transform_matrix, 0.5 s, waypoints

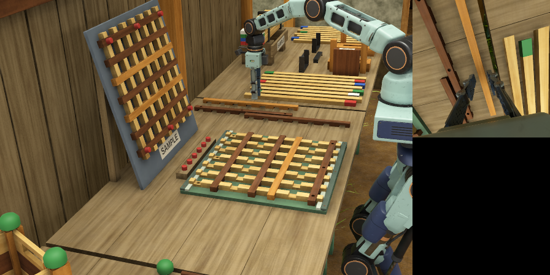R 612 -346 63, 0 1 -100, 0 -100 -1, 34. Base. Camera 7 1740 873, 34 -84 -42, -94 -35 -6
matrix: 1.000 -0.001 -0.002 0.612 -0.001 -1.000 0.007 -0.346 -0.002 -0.007 -1.000 0.063; gripper: 0.034
base: 0.000 0.000 0.000

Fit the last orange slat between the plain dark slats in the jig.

matrix: 1.000 -0.001 -0.001 0.613 -0.001 -1.000 0.007 -0.346 -0.001 -0.007 -1.000 0.026
